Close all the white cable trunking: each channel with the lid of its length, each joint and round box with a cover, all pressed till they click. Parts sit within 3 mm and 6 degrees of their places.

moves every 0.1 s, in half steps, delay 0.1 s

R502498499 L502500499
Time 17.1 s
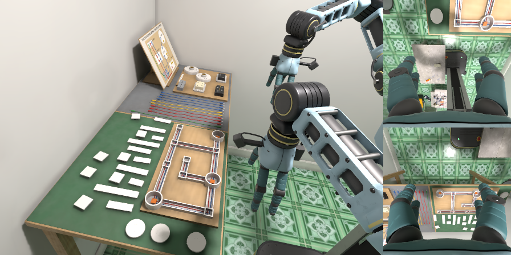C537 R587583421500600500483500401111t519434631i519566631m481566631r481434631e654512454 L554596331500600500517500599112t519566631i519434631m481434631r481566631e580553260

hold
B501499500
R504500498 B503499500
L502498499 B504499500
B505498500
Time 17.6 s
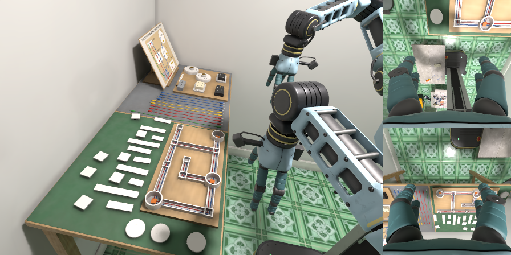C537 R587583421500600500483500401111t519434631i519566631m481566631r481434631e654512455 L553596332500600500517500599112t519566631i519434631m481434631r481566631e580553261

B506497500
B506497500
B507497500
B508496500
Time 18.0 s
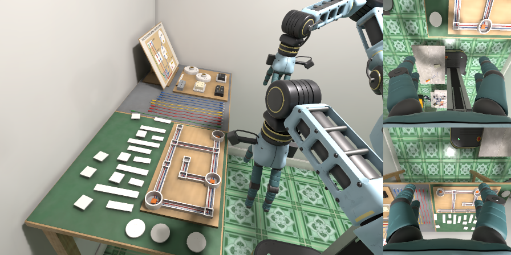C537 R584583423500600500483500401111t519434631i519566631m481566631r481434631e652512456 L551596333500600500517500599112t519566631i519434631m481434631r481566631e577553262

B509496500
B510496500
B510496500
B510496500
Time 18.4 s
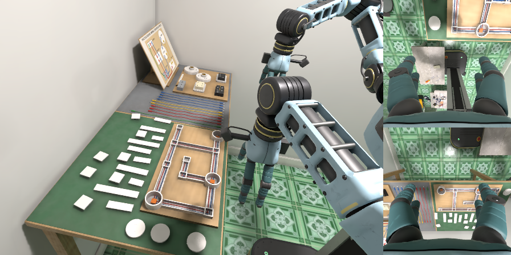C537 R581583425500600500483500401111t519434631i519566631m481566631r481434631e648512458 L547596336500600500517500599112t519566631i519434631m481434631r481566631e574553265

B510496500
B509496500
B509496500
B509496500
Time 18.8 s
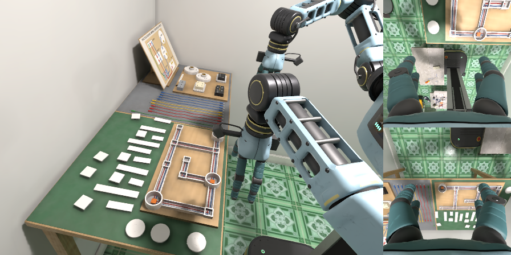C537 R577583427500600500483500401111t519434631i519566631m481566631r481434631e645512461 L543596338500600500517500599112t519566631i519434631m481434631r481566631e570553267

B509496500
B507497501
B506497501
B506497500
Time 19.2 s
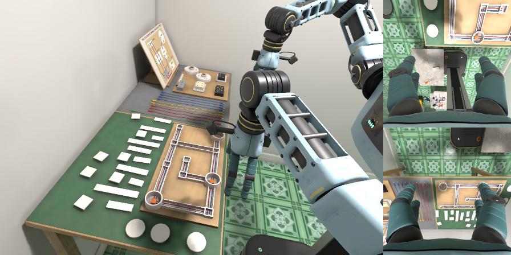C537 R573583429500600500483500401111t519434631i519566631m481566631r481434631e641512463 L540596340500600500517500599112t519566631i519434631m481434631r481566631e567553269

B505498500
B504499500
hold
B501499500
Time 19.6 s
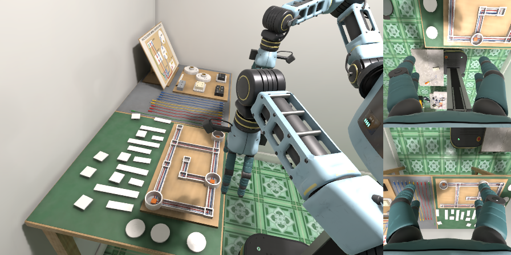C537 R572583431500600500483500401111t519434631i519566631m481566631r481434631e639512464 L538596341500600500517500599112t519566631i519434631m481434631r481566631e565553270

hold
hold
hold
hold
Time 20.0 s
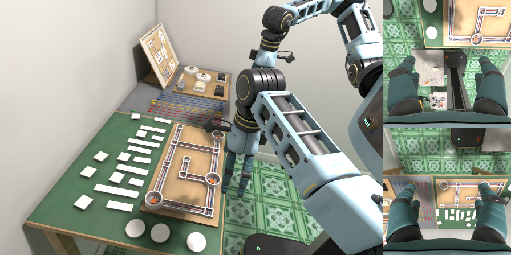C537 R572583431500600500483500401111t519434631i519566631m481566631r481434631e639512464 L539596341500600500517500599112t519566631i519434631m481434631r481566631e565553270

hold
hold
hold
hold
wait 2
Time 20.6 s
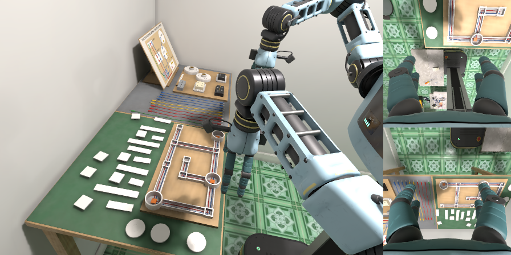C537 R572583431500600500483500401111t519434631i519566631m481566631r481434631e639512464 L538596341500600500517500599112t519566631i519434631m481434631r481566631e565553270

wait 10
B500496500
B500484500
B500470500
B500459500
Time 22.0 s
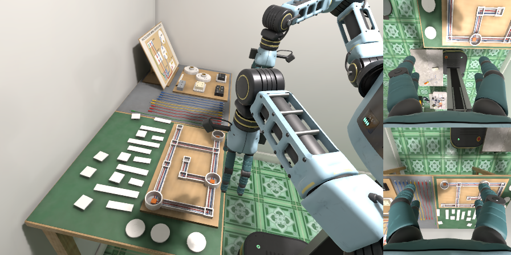C537 R572583433500600501483501401111t519434631i519566631m481566631r481434631e639512467 L539596344500600501517499599112t519566631i519434631m481434631r481566631e565553273

B500452500
B500451500
B500457500
B500469500
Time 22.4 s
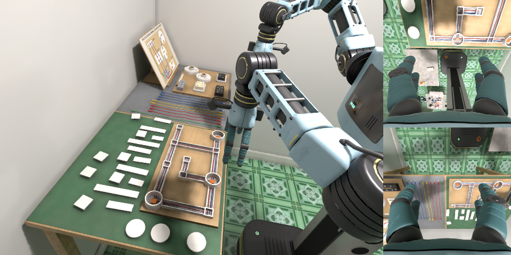C537 R576584456500600499483499401111t519434631i519566631m481566631r481434631e643513486 L543596366500600499517501599112t519566631i519434631m481434631r481566631e569553292

B500483500
B503494500
B510495500
B520491500
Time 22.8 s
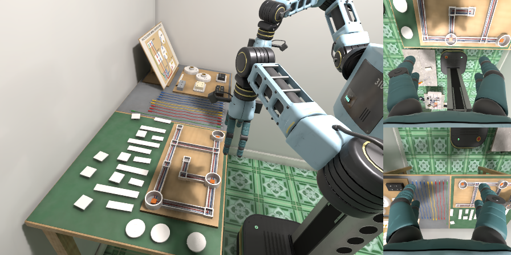C537 R577583461500600500483500401111t519434631i519566631m481566631r481434631e643512494 L543596371500600500517500599112t519566631i519434631m481434631r481566631e570553300

B530485500
B539480500
B546476501
B550475501
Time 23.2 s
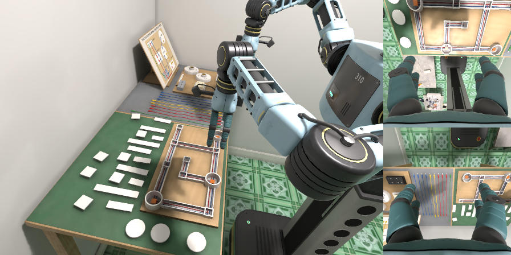C537 R564583470500600500483500401111t519434631i519566631m481566631r481434631e633512502 L531596381500600500517500599112t519566631i519434631m481434631r481566631e559553309

B551474501
B551474500
B549475501
B544478501
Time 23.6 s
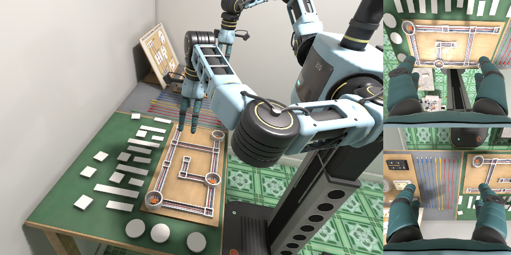C537 R544583485500600500483500401111t519434631i519566631m481566631r481434631e613512517 L511596395500600500517500599112t519566631i519434631m481434631r481566631e540553323

B537481500
B529485500
B520490500
B509496500
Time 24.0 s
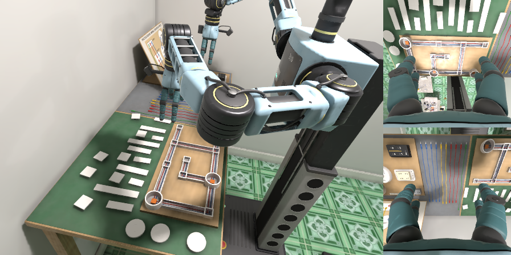C537 R530584495500600500484500401111t519434631i519566631m481566631r481434631e599512528 L497596406500600500517500599112t519566631i519434631m481434631r481566631e525553333

hold
hold
hold
hold
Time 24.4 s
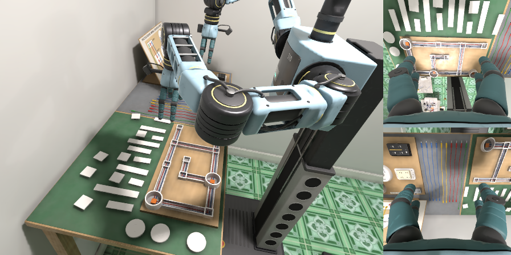C537 R530583494500600500484500401111t519434631i519566631m481566631r481434631e597512529 L497596405500600500517500599112t519566631i519434631m481434631r481566631e523553334

hold
hold
hold
hold
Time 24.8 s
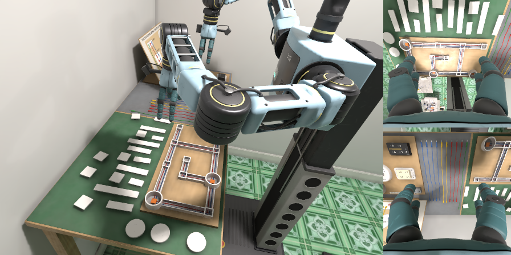C537 R529583495500600500483500401111t519434631i519566631m481566631r481434631e596512529 L496596406500600500517500599112t519566631i519434631m481434631r481566631e523553335

R504494498 L504496498
R502484499e495484498 L502484499e499486503
R500468500e495466498 L500468500e499468503
R502452499e497450499 L502450499e499452503
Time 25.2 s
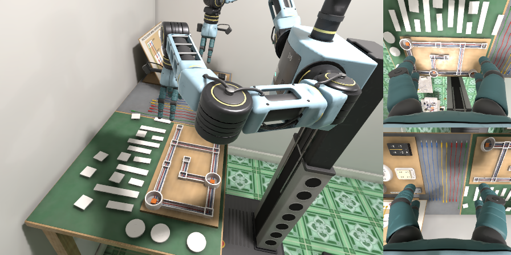C537 R529582495500600500483500401111t519434631i519566631m481566631r481434631e597512529 L496595406500600500517500599112t519566631i519434631m481434631r481566631e523552335

R504444498e497446499 L504444498e499446503
R504446498e497446499 L504446498e500448500
R504460498e495458498 L504460498e500458500
R502478499
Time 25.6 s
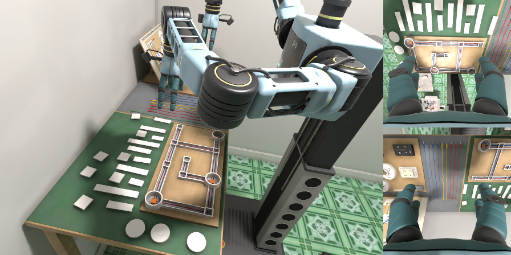C537 R529572495500600500483500401111t519434631i519566631m481566631r481434631e597503529 L497585406500600500517500599112t519566631i519434631m481434631r481566631e523543335

hold
hold
L501498497
hold
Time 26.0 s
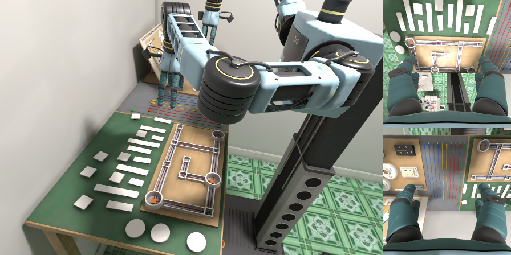C537 R529571495500600500483500401111t519434631i519566631m481566631r481434631e596500529 L496584406500600500517500599112t519566631i519434631m481434631r481566631e523540335

hold
L494514494t500492500i500508500m500508500r500492500
L484532488t500488500i500512500m500512500r500488500
L472560479t500489500i500512500m500512500r500488500
L461580471500502500500t500489500i500511500m500511500r500489500
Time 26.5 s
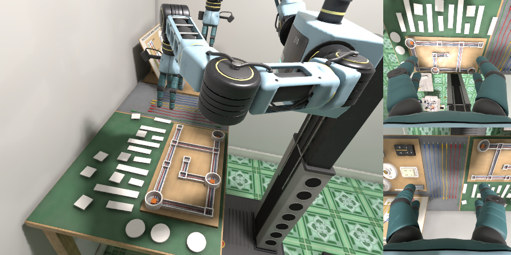C537 R529571495500600500483500401111t519434631i519566631m481566631r481434631e597500529 L495586405500600500517500599102t519559631i519440631m481440631r481560631e523541334

L453596464t500489500i500511500m500511500r500489500
L449606462501502502500t500489500i500511500m500511500r500489500
L447610461501502502500t500489500i500511500m500511500r500489500
L446612459t500489500i500511500m500511500r500489500
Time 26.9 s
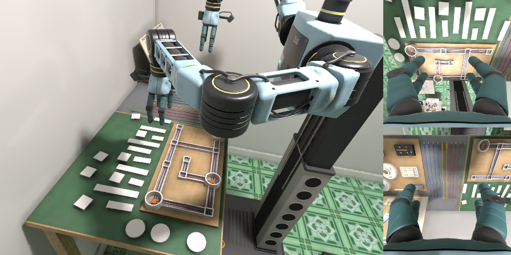C537 R529571495500600500483500401111t519434631i519566631m481566631r481434631e597500529 L487602400501600500518500598076t519545631i519453631m481453631r481547631e524548333

L444612460t500489500i500511500m500511500r500489500
L446612459t500488500i500511500m500511500r500489500
L450612463502502504500t500493500i500512500m500512500r500488500
L455610468t500494500i500505500m500505500r500495500
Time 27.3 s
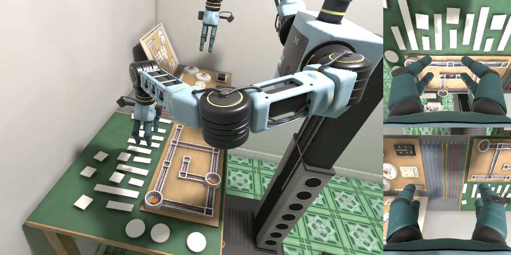C537 R529571495500600500483500401111t519434631i519566631m481566631r481434631e597500529 L477622393501600500518500598049t519531631i519466632m481466632r481534632e525555334

L465600474i500506500m500506500r500494500
L473586480499502503500t500496499i500505499m500505499r500495499
L483564486t500492498i500512497m500512497r500488497
L492546493t500499500i500501500m500501500r500499500
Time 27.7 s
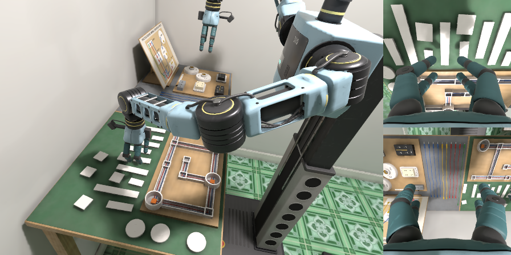C537 R529571495500600500483500401111t519434631i519566631m481566631r481434631e597500529 L470640388501600500519500598036t519525631i519474631m481474631r481526631e525562340

L497524495t500502500
Lt500504501i500496501m500496501r500504501
hold
L502500499
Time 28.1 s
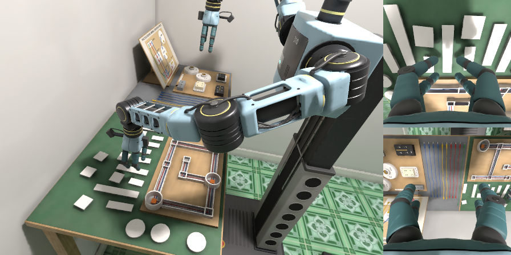C537 R529571495500600500483500401111t519434631i519566631m481566631r481434631e597500529 L469646387501600500520500598033t519524631i519476631m481476631r481524631e525565342

hold
L503504501
L503522501501502502500
L504544500
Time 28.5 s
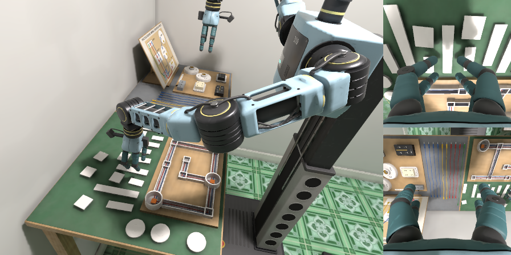C537 R529571495500600500483500401111t519434631i519566631m481566631r481434631e597500529 L469647387500600500520500598034t519525631i519475631m481475631r481525631e525565342

L504552500
L503546501
L502534499
L502524499
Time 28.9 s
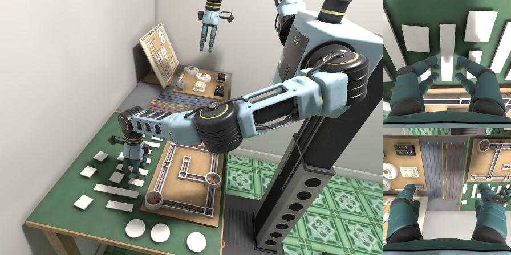C537 R529571495500600500483500401111t519434631i519566631m481566631r481434631e597500529 L469655387500600500521500598034t519525631i519475631m481475631r481525631e526569346

L504514498
hold
hold
R501500497 Lt500495500i500505500m500505500r500495500
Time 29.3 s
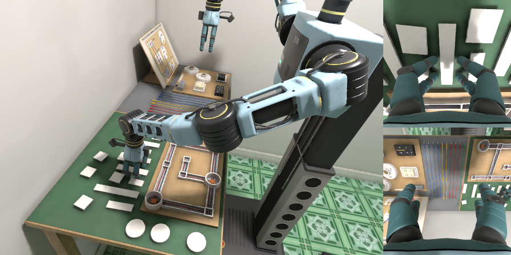C537 R529571495500600500483500401111t519434631i519566631m481566631r481434631e597500529 L469657387499600500521500598034t519525631i519475631m481475631r481525631e526570347

hold
Lt500495500i500505500
Lt500495500i500505500m500505500r500495500
Lt500495500i500505500m500505500r500495500
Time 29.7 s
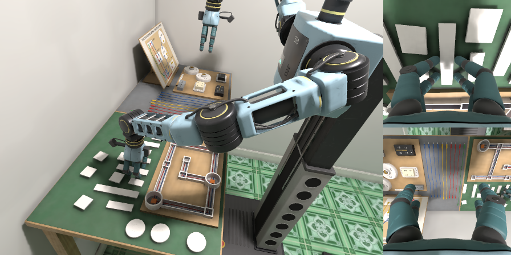C537 R529571495500600500483500401111t519434631i519566631m481566631r481434631e596500529 L469657387499600500521500598025t519521631i519480631m481478631r481521631e526570347

Lt500495500m500505500r500495500
Lt500498499i500502499m500502499r500499499
L501504497t500489496i500517493m500517494r500484494
L501502497t500481491i500530485m500529486r500472486
L502488499t500479490i500533483m500531484r500469484
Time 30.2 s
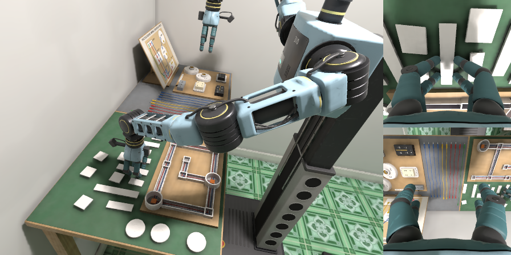C537 R529571495500600500483500401111t519434631i519566631m481566631r481434631e596500529 L469657387499600500521500598021t519518631i519481631m481481631r481518631e527570347

L504470498i500531484m500530485
L506444499500508500500
L512428498500516500500i500532483m500530484
L526428502500528500500
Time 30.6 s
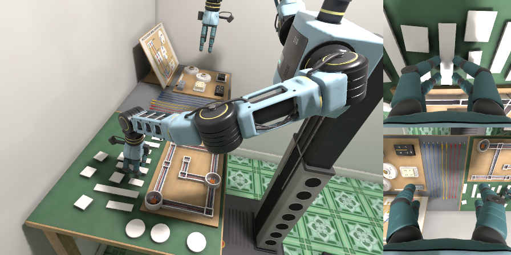C537 R529571495500600500483500401111t519434631i519566631m481566631r481434631e596500529 L469653387499600500522500598018t519517630i519482631m481482631r481517630e526568345

L540440503500536500500
L557462505499544498500
L571482504501546497500
L581494506501546497500
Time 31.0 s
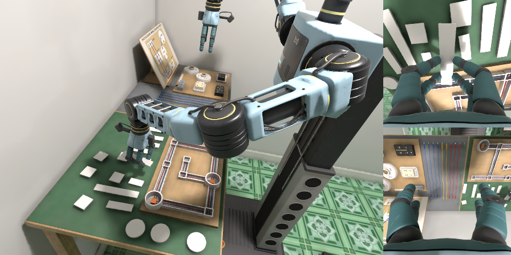C537 R529571495500600500483500401111t519434631i519566631m481566631r481434631e596500529 L475643388499600500540501591018t519517630i519482631m481482631r481517630e527563336

L588500506501546497500
L591500507499546498500
L591500507499546498500
L591500507499546498500
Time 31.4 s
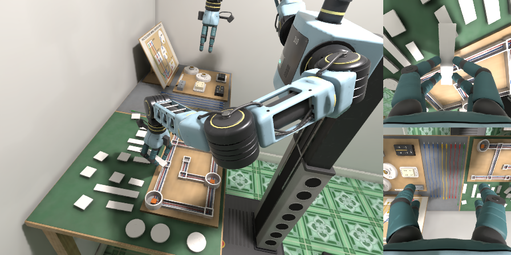C537 R529571495500600500483500401111t519434631i519566631m481566631r481434631e596500529 L489642389499600500564500577018t519517630i519482631m481482631r481517630e530562328

L591500507501548497500
L591500507501548497500
L591500507499546498500
L591500507499546498500e507496487
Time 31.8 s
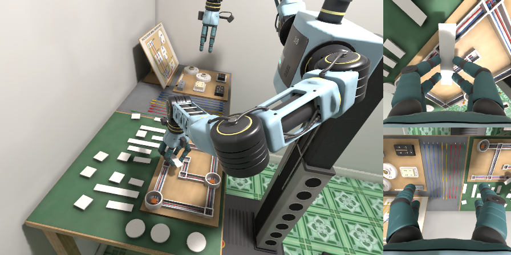C537 R529571495500600500483500401111t519434631i519566631m481566631r481434631e596500529 L504642391499600500583500555018t519517630i519482631m481482631r481517630e532562324

L591500507499546498500e504496491
L589500508499546498500
L589500508499546498500
L589500508502546499500
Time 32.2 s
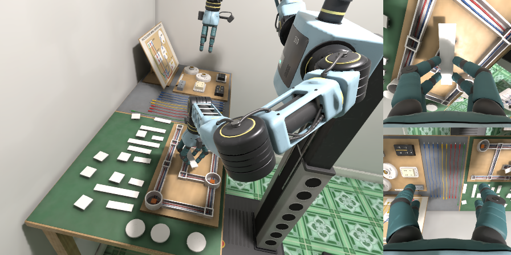C537 R529571495500600500483500401111t519434631i519566631m481566631r481434631e596500529 L520642392499600500595501530018t519517630i519482631m481482631r481517630e533561322

L588500506502546499500
L579504507499544498500
L566508505499544498500
L549514505499538498500
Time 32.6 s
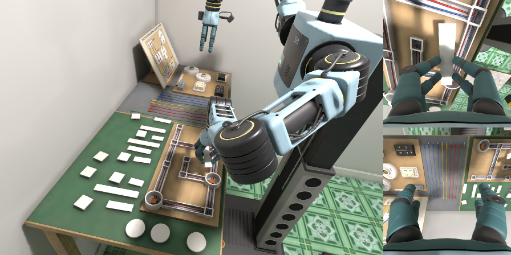C537 R529571495500600500483500401111t519434631i519566631m481566631r481434631e596500529 L535642394499600500600501502018t519517630i519482631m481482631r481517630e534563322

L533518502500530500500
L519514501
hold
hold
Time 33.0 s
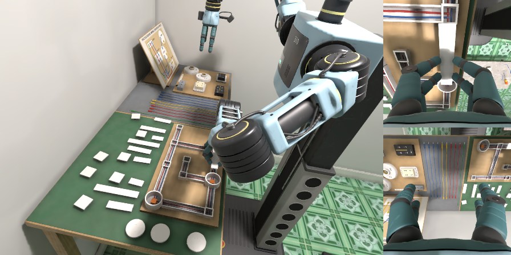C537 R529571495500600500483500401111t519434631i519566631m481566631r481434631e596500529 L542645395499600500598501483018t519517630i519482631m481482631r481517630e533564323

hold
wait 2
L502510499
L502520499
L502526499
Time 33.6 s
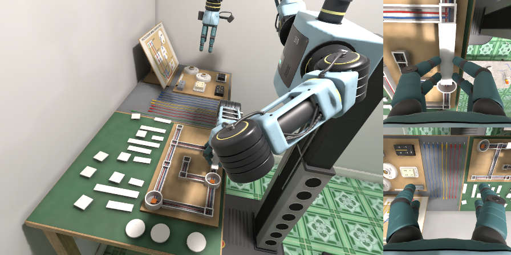C537 R529571495500600500483500401111t519434631i519566631m481566631r481434631e596500529 L542646395500600500598500482018t519517630i519482631m481482631r481517630e533565323

L502524499
L504522498
L504518498
L502516499t500481492m500531483r500470483
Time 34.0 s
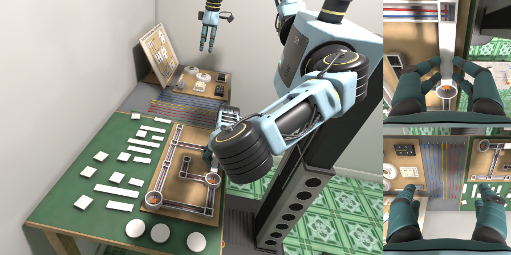C537 R529571495500600500483500401111t519434631i519566631m481566631r481434631e596500529 L542650395500600500598500482018t519517630i519482631m481482631r481517630e534567324

L502514499
L502510499
L502506499
hold
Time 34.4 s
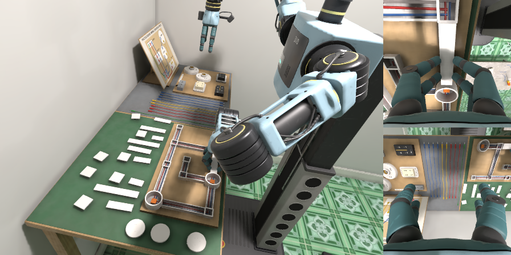C537 R529571495500600500483500401111t519434631i519566631m481566631r481434631e596500529 L542652395499600500598501482018t519517630i519482631m481482630r481517630e534568325

hold
L502512499
L502520499i500533482
L502524499
L502524499t500479491i500532483
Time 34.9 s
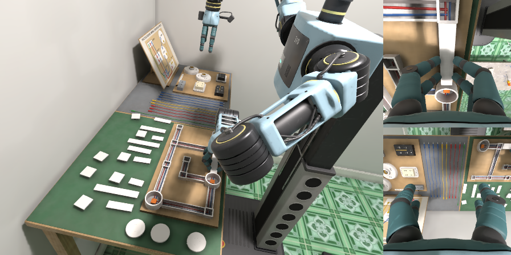C537 R529571495500600500483500401111t519434631i519566631m481566631r481434631e596500529 L542653395499600500598501482018t519517630i519482630m481482630r481517630e534568325

L502524499t500479490i500533482m500532483r500469483
L502520499t500478489i500534481m500533482r500468482
L501506497r500467481
L501492497t500477489i500536479m500535480r500466480
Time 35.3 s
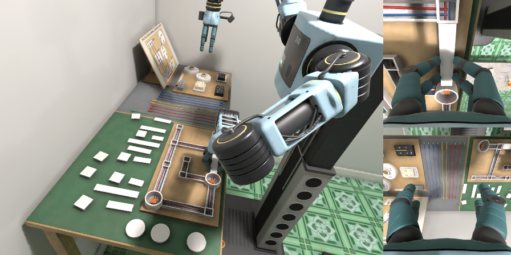C537 R530571495500600500483500401111t519434631i519566631m481566631r481434631e596500529 L542653395499600500598501482018t518516630i519482630m481482630r481516630e534568325

L502490499t500476489i500537478m500536479r500464479
L502490499t500476488i500537477
Lr500464478
Li500537478
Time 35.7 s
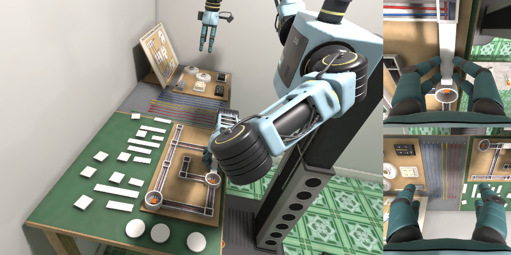C537 R529571495500600500483500401111t519434631i519566631m481566631r481434631e596500529 L542652395500600500598500482018t518517630i519483630m481482630r481517630e534568325

hold
Lt500482492i500529486m500528486r500472486
L502496499t500494498i500510497m500510497r500490497
L502498499t500501500i500499500m500499500r500501500
Lt500503500i500497500m500497500r500503500
L502494499t500500499i500500499m500500499r500500499
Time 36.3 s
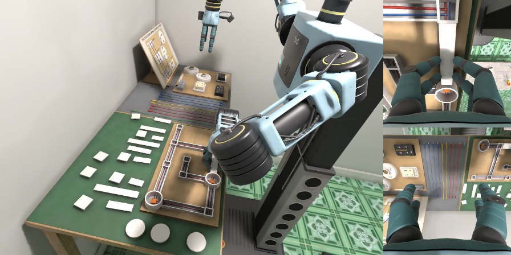C537 R529571495500600500483500401111t519434631i519566631m481566631r481434631e596500529 L542652395499600500598501482021t518518630i519481631m481481631r481518631e534568325

L501478497500498500500t500501499i500499499m500499499r500501499
L497462495500494500500t500508500i500492500m500492500r500509500
L487452484500482500500t500515502i500485501m500486501r500515501
L470454471499468498500m500487501r500514501
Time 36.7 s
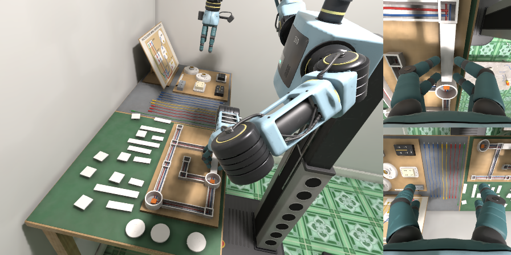C537 R529571495500600500483500401111t519434631i519566631m481566631r481434631e596500529 L542649395499600500599501484027t518521630i519478630m481478630r481521630e534566324

L451466452499460498500t500508500i500491500
L435480435500456500500t500504500
L424492423500456500500m500498500r500502500
L416496418500456500500
